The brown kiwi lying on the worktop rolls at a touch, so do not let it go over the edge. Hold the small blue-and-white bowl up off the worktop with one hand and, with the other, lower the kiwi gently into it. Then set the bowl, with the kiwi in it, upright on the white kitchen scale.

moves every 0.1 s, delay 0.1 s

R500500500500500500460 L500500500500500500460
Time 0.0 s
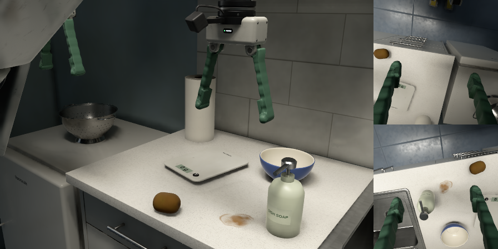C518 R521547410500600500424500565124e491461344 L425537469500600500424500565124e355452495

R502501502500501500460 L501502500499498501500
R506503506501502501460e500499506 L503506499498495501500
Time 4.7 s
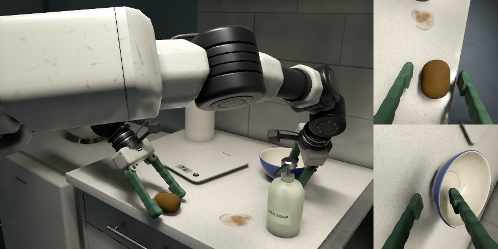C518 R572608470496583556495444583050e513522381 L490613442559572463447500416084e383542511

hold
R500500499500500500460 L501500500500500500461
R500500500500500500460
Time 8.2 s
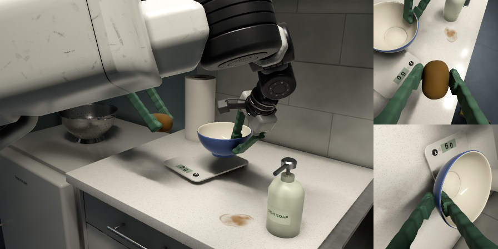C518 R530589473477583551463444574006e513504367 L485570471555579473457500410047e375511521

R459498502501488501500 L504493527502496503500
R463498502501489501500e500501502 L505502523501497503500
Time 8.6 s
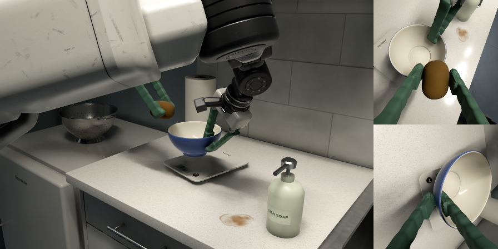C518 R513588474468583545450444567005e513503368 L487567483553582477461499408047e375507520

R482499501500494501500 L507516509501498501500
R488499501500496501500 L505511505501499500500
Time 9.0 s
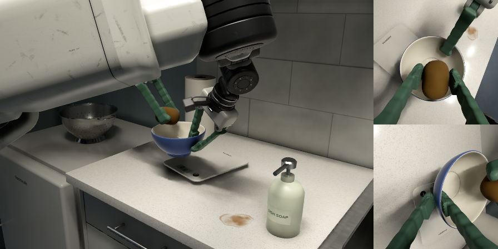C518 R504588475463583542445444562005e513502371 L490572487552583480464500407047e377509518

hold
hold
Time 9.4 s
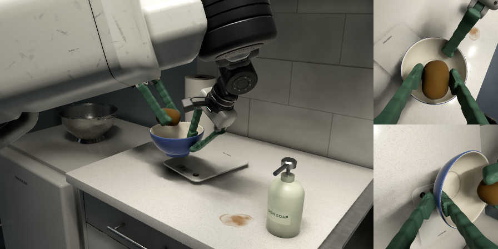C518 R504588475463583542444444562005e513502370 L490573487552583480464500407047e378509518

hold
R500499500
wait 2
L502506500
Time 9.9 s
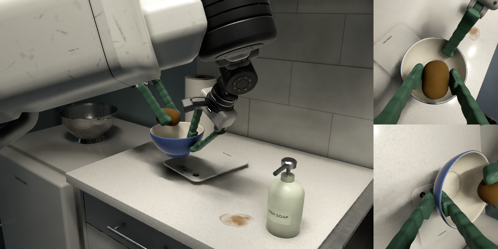C518 R504588475463583542444444562005e513502370 L490573487552583480464500407047e378509518

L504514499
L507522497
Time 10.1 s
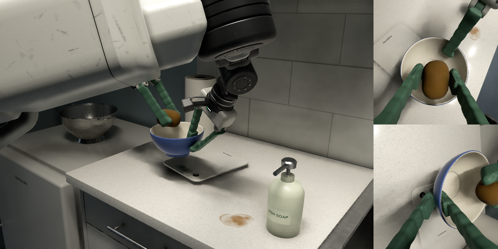C518 R504588475463583542444444562005e513502370 L490575487552583480464500407047e378509518

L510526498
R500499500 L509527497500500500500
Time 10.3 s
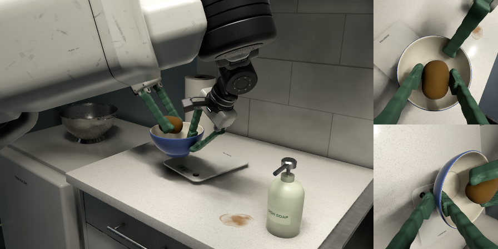C518 R504588475463583542444444562005e513502370 L492580487552583480464500407047e379512517

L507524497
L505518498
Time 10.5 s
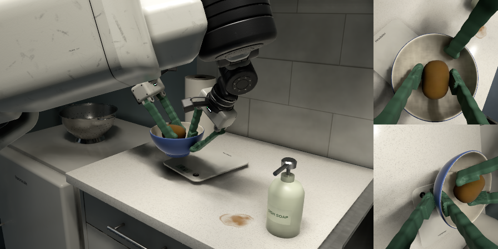C518 R504588475463583542444444562005e513502370 L494586486551583480464500407047e381516515

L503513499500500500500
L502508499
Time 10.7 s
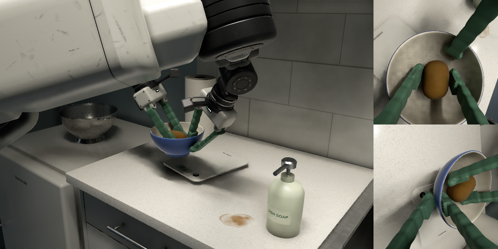C518 R504588475463583542444444562005e513502370 L495590486551583480464500407047e383519514

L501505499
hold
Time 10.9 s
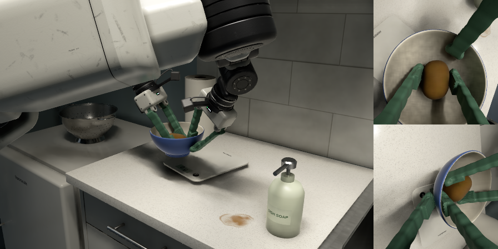C518 R504588475463583542444444562005e513502370 L496591486551583480464500407046e383519514

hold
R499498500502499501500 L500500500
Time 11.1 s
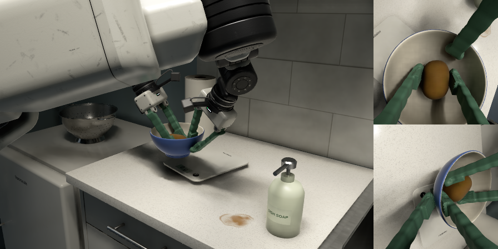C518 R504589475464583542444445562005e513502371 L496591486551583480464500407046e383520514

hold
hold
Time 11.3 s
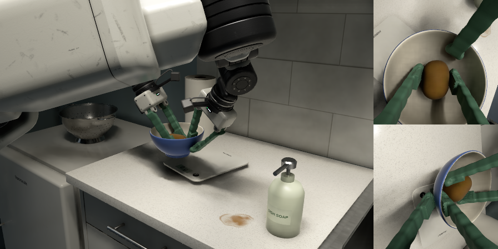C518 R504589475463583542444444561005e513502371 L496591486551583480464500407046e383519514

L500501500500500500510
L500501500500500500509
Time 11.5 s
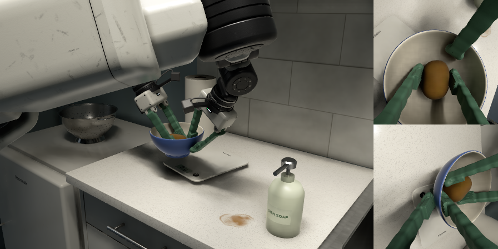C518 R504589475463583542444444561005e513502370 L496591486551583480464500407046e383519514

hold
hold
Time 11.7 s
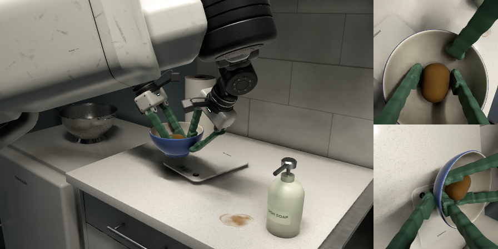C518 R504588475463583542444444561005e513502370 L496591486551583480464500407056e383520514

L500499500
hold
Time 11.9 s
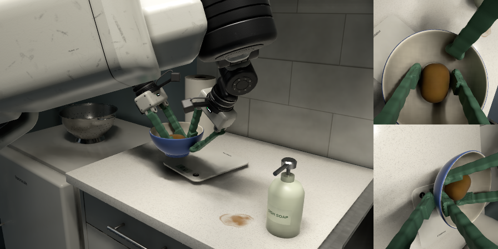C518 R504588475463583542444444561005e513502370 L496591486551583480464500407056e383520514

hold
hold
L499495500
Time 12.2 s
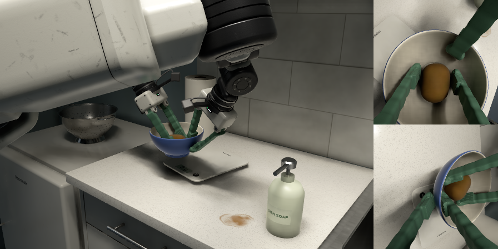C518 R504588475463583542444444561005e513502370 L496591486551583480464500407056e383520514

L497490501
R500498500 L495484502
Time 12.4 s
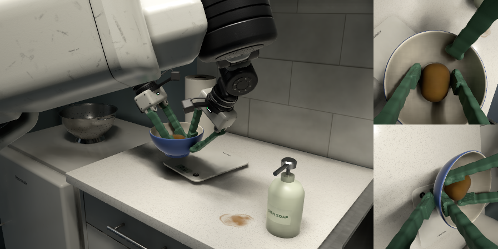C518 R504589475463583542444444561005e513502370 L496590486551583480464500407056e383519514

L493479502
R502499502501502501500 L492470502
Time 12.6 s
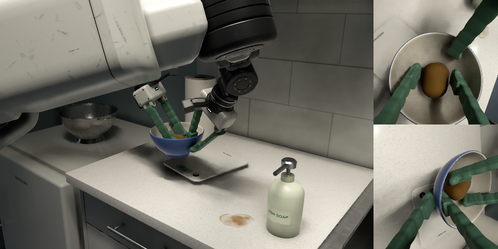C518 R504588475463583542444444561005e513502370 L494586486551583480464500407056e382517515

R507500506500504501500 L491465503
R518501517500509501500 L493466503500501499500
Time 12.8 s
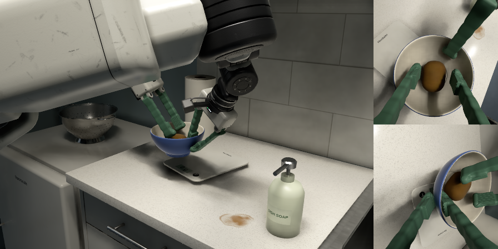C518 R505589476463583543445444562005e513503370 L493580487552583480464500407056e381514516

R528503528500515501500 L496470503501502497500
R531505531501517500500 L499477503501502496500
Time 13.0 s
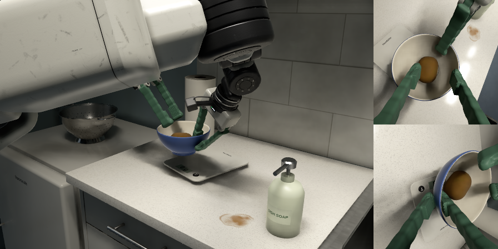C518 R509589480467583545451444567005e512503373 L491572487553583480464501407056e379510517

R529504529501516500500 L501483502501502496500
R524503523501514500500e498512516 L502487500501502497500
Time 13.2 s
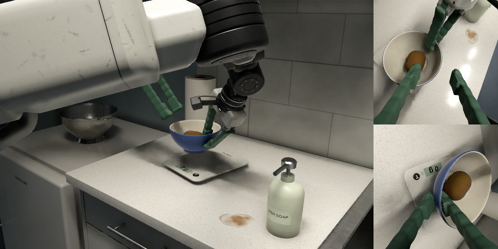C518 R516591486473583549459444572005e512505377 L491568488555581480462502407056e377507518

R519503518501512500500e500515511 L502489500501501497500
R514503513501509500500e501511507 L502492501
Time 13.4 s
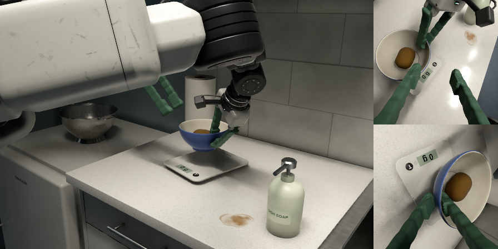C518 R522591492479583552468444577005e511508382 L492564488557580480461505408056e376504519

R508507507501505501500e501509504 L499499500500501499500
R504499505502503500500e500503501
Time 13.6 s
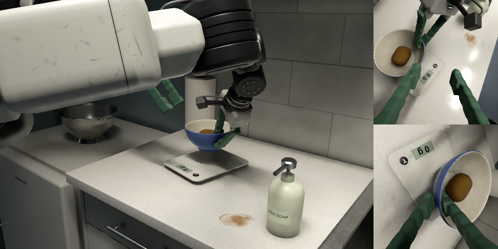C518 R524594494480583552472445578005e511511384 L492565488557580480461505408056e375506519

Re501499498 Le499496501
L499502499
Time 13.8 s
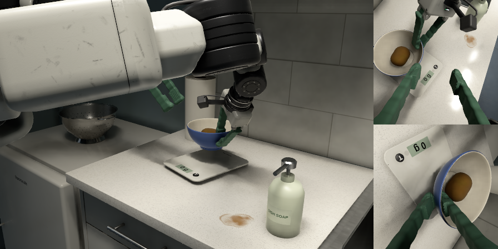C518 R524592495481583553473444578005e511510384 L492563489558579480461506408056e375504519

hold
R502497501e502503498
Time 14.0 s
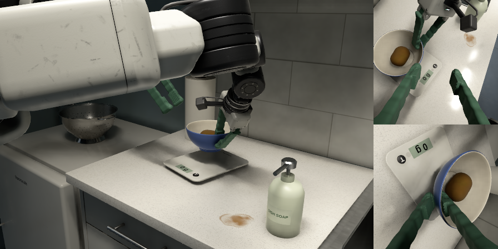C518 R524593494482583553473444578005e511511384 L492564489558579480460505408056e375505519

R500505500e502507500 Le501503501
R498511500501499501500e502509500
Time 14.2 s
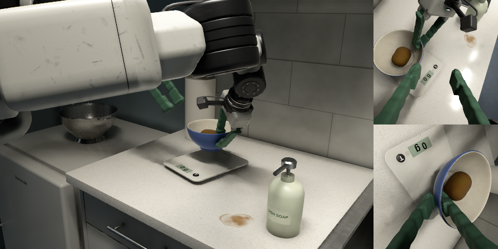C518 R524593494482583553473444578005e511511384 L492563489558579480460505408056e375505519

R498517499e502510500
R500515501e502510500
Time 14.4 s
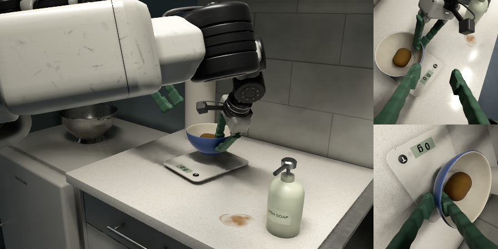C518 R524597494481583552472444578005e511513384 L492564489558579480460505408056e375506519

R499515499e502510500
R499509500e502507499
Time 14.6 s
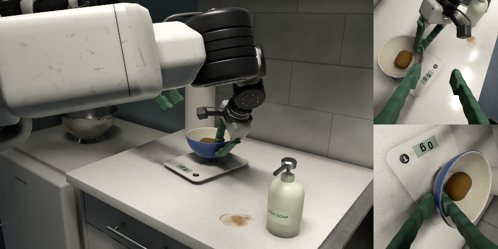C518 R524601494480583552472444578005e511515385 L492564489558579480460505408056e375506519

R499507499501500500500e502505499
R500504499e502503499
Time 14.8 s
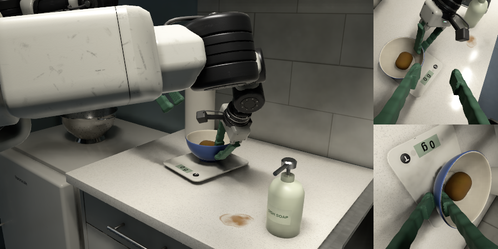C518 R524603494481583552472444578005e512517385 L492564489558579480460505408056e375506519

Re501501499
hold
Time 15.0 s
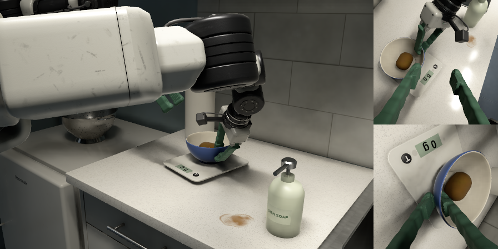C518 R524603494481583553472444578005e512517385 L492564489558579480460505408056e375506519

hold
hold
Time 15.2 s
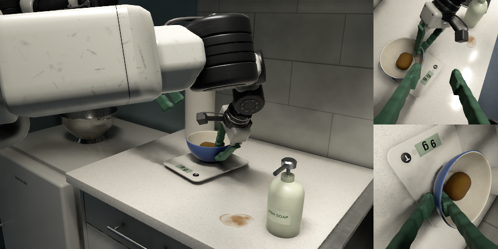C518 R524603494481583553472444578005e511517385 L492563489558579480460505408056e375506519

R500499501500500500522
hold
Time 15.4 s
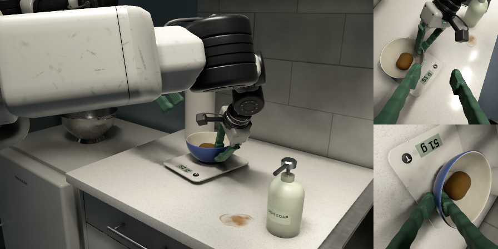C518 R524604494481583552472444578005e511517386 L492564489558579480460505408056e375506519

R499499500
hold
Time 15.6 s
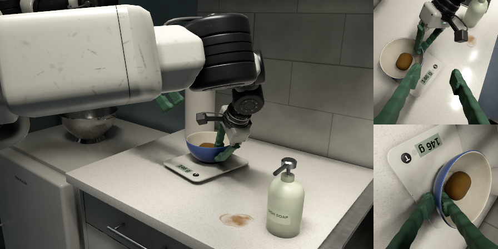C518 R524603494481583552472444578015e511517386 L492564489558579480460505408056e375506519

R500501499
hold
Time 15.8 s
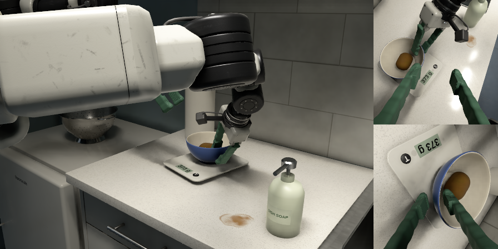C518 R524603494481583552472444578028e511517385 L492564488558579480460505408056e375506519

hold
hold
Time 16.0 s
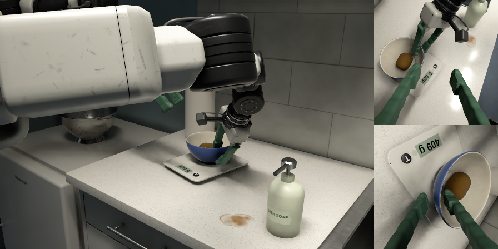C518 R524603494481583552472444578028e511517385 L492564488558579480460505408056e375506519

hold
R501495497e503501496
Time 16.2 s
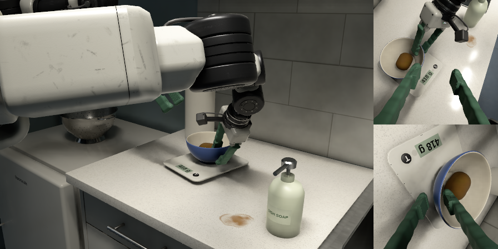C518 R524603494481583553472444578028e511517385 L492564489558579480460505408056e375506519

R502490493
R504484489
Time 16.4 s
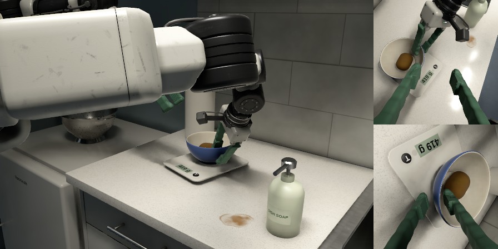C518 R524603493481583552472444578028e512517385 L492564489558579480460505408056e375506519

R506474487
R507474479501500499500
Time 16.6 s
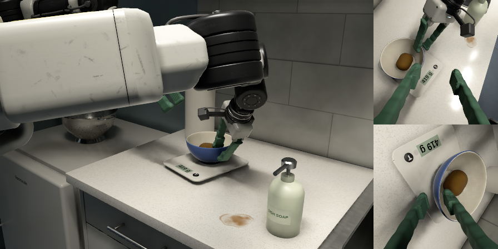C518 R525598491481583553472444578028e512516382 L492563489558579480460505408056e375507520

R509472474502500499500
R511476470503500499500
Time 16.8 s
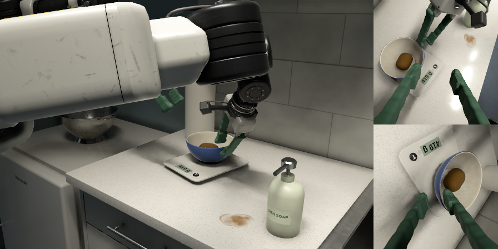C518 R527591485482582554472443577028e514511373 L492564489558579480460505408056e375507520

R510482469504500498500
R508489475504500498500
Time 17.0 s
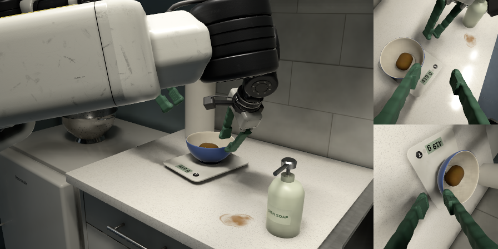C518 R529587478484581556471441576028e515510364 L492564489558579480460505408056e375507520

R506493482503500499500
R503497491
